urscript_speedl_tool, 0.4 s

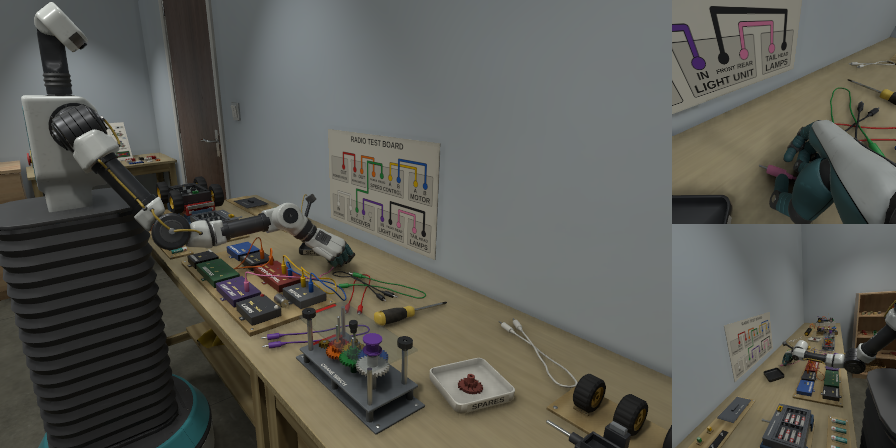R -1 522 1253, 25 86 46, 88 0 -48, 8, tips 17 30 106, 18 64 108, 6 43 74, -10 40 66, -21 39 60. Base. Camera 533, -1 31 95, 100 3 0

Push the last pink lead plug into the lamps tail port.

speedl(in_tool([-0.004, -0.001, 0.024, 0.00, 0.00, 0.00]), a=5)
rq_move(233)
set_thumb([0.000, 0.000, 0.000])
set_index([0.000, 0.000, 0.000])
set_middle([0.000, 0.000, 0.000])
set_ring([0.000, 0.000, 0.000])
set_little([0.000, 0.000, 0.000])
set_base([0.000, 0.000, 0.000])
